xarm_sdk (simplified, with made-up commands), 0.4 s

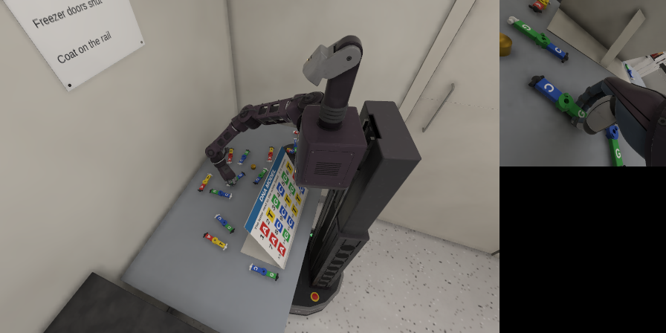R 419 -194 773, 0 1 -100, -77 63 1, 14, tips 13 25 104, 20 52 105, 5 51 105, -8 34 53, -17 33 48. Base. Camera 185 523 1752, 12 -64 -76, -99 -13 -5
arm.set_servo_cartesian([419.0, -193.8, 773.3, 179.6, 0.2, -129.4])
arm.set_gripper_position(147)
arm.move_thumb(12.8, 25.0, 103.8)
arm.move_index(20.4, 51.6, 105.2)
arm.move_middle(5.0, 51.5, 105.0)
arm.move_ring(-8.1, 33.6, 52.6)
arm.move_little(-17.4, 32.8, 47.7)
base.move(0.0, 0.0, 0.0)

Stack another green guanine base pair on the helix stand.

arm.set_servo_cartesian([423.6, -191.1, 820.8, 179.9, -0.2, -130.8])
arm.set_gripper_position(2)
arm.move_thumb(14.6, 42.3, 97.6)
arm.move_index(18.6, 41.7, 101.9)
arm.move_middle(4.9, 42.3, 100.8)
arm.move_ring(-8.1, 33.6, 50.6)
arm.move_little(-17.1, 32.9, 45.0)
base.move(-0.1, -0.1, 0.0)
